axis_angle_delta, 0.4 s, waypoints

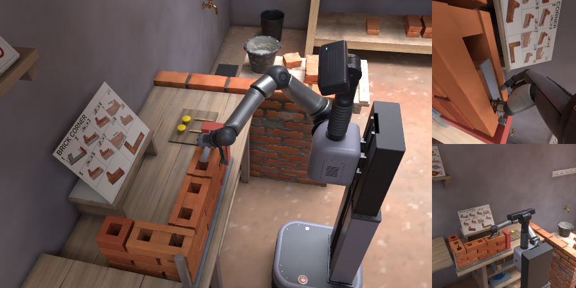R 528 10 244, 3 -52 -86, 100 1 3, 17, tips 13 20 104, 13 61 105, 5 38 53, -9 36 47. Base. Camera 179 996 1344, 21 -66 -72, -97 -23 -7

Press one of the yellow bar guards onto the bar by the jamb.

position: 0.0 0.0 4.4; gripper: 2.0; thumb: 0.0 -0.3 0.1; index: 0.0 0.0 0.0; middle: 0.0 -0.1 0.5; ring: 0.0 -0.1 0.4
base: 0.0 0.0 0.0
